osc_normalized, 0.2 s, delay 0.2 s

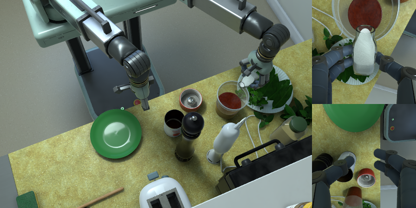R 540 -18 1108, 1 1 -100, -100 5 -1, 33, tips 0 -25 145, 12 24 146, -12 25 146. L 607 373 1088, 3 -9 -100, -95 -30 -1, 30, tips 0 24 145, 12 -23 146, -12 -23 146. Camera 985 -146 2187, -35 14 -93, 38 92 0

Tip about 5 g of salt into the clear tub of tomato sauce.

[0.006, -0.285, 0.048, 0.008, -0.001, -0.142, 0.48, 0.000, 0.000, 0.000, 0.000, 0.000, 0.000, 0.000, 0.000, 0.000, 0.003, 0.001, 0.001, 0.057, 0.013, 0.000, 0.75, 0.000, 0.000, 0.000, 0.000, 0.000, 0.000, 0.000, 0.000, 0.000]
